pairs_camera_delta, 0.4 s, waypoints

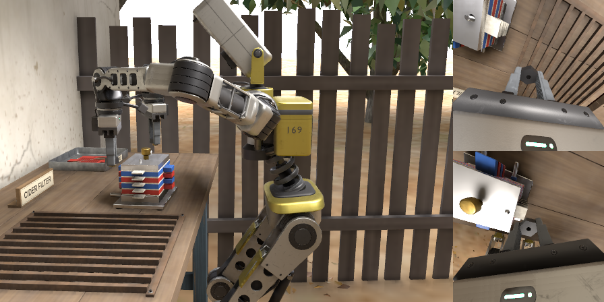R -230 -37 1563, 0 98 21, -45 -19 87, 30. L -301 21 1276, -1 98 21, 12 21 -97, 30. Base. Camera 461, 0 -98 -21

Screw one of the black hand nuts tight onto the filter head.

R: position x=-5 y=+10 z=-41 rotation rx=-0.3 ry=-36.4 rz=-7.9 grip=-30 | L: position x=+0 y=+0 z=+0 rotation rx=+0.0 ry=+0.0 rz=-0.2 grip=-30 | base forward=+0 left=+0 turn_left=+0.0
